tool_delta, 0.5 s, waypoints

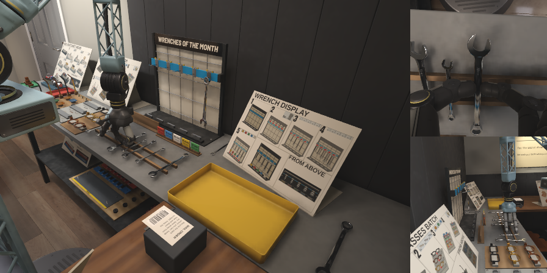R -342 571 957, 0 100 0, -76 0 65, 5, tips 0 -16 157, 30 123 158, 0 12 159, -30 120 161. Camera 1437, 1 48 88, 100 -3 0

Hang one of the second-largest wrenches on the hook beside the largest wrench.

R500500490500500500495t500503499i500489509m500495498r500498502
